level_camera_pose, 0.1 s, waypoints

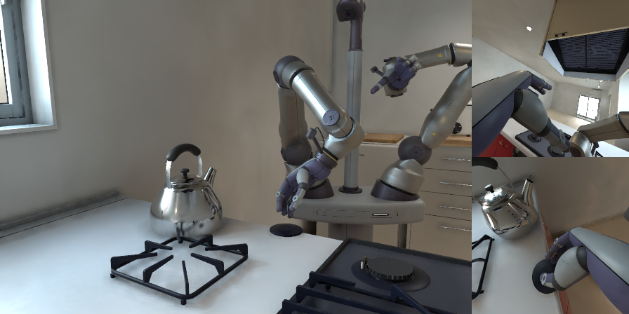R 129 303 955, -41 70 -59, -48 38 79, 30, tips 16 28 137, 25 75 138, 5 75 138, -14 75 134. L 462 -32 1178, -68 28 -68, -39 64 66, 106, tips 17 12 136, 28 -115 137, 6 -116 138, -18 -116 134. Camera 361, 0 17 98, 100 2 0
R532576489459570441452538579030t500500500i500500500m500500500r500500500 L616492544432528432461564566106t500500500i500500500m500500500r500500500

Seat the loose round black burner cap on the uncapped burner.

R537577496458565437483563576031i500500499
